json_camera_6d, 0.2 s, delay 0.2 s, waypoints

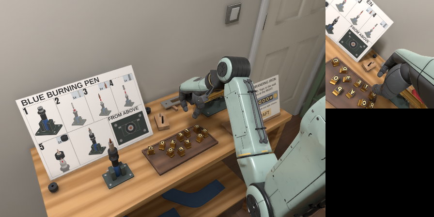R 100 8 873, 1 73 68, -64 -52 57, 13, tips 19 33 149, 20 79 150, 8 52 90, -14 49 80. Base. Camera 1532, -2 -77 -63
{"arm": {"position": [0.100, 0.008, 0.873], "rotation": [-0.770, 0.439, -0.463, -0.638, -0.519, 0.569], "gripper": 0.013, "thumb": [0.019, 0.033, 0.149], "index": [0.020, 0.079, 0.150], "middle": [0.008, 0.052, 0.090], "ring": [-0.014, 0.049, 0.080]}, "base": [0.000, 0.000, 0.000]}

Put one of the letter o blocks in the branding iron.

{"arm": {"position": [0.044, 0.086, 0.850], "rotation": [-0.766, 0.437, -0.471, -0.643, -0.516, 0.566], "gripper": 0.013, "thumb": [0.020, 0.034, 0.148], "index": [0.021, 0.079, 0.150], "middle": [0.008, 0.052, 0.090], "ring": [-0.014, 0.049, 0.080]}, "base": [0.000, 0.000, 0.000]}
